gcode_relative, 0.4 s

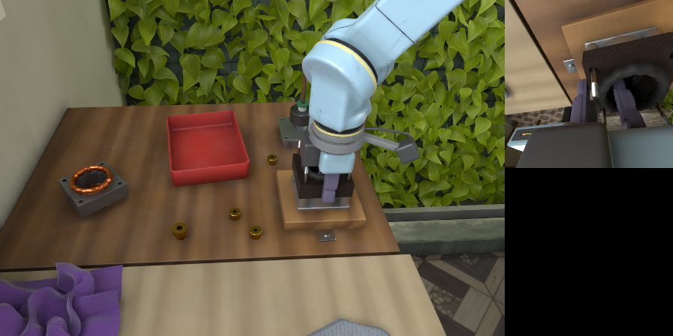R 482 -218 61, -1 0 -100, -1 -100 0, 27. Camera 618 214 463, -5 -77 -63, -100 6 1

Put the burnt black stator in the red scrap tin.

G91 G1 X0.2 Y-2.1 Z-0.3 A0.0 B0.0 C0.0 S0.0
